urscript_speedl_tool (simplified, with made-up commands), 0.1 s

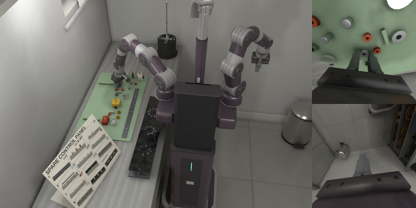R 567 1170 1500, 3 98 20, -99 0 17, 0. L -319 1465 1730, -16 97 18, -75 0 -66, 26. Base. Camera 2309, -2 69 72, 100 3 0

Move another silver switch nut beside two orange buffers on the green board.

right: speedl(in_tool([0.000, 0.000, 0.000, 0.00, 0.00, 0.00]), a=5)
right: rq_move(255)
left: speedl(in_tool([-0.001, 0.005, 0.000, 0.00, 0.00, 0.00]), a=5)
left: rq_move(146)
set_base([0.000, 0.000, 0.00])
